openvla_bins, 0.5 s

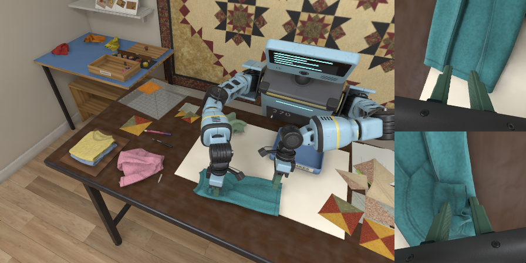R 80 235 1029, 0 77 64, -26 61 -74, 30. L 302 203 997, -14 89 44, 23 -40 88, 26. Base. Camera 900, -1 -74 -68

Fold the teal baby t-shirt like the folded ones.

128 126 130 128 128 128 30 128 128 128 128 128 128 60 128 128 128
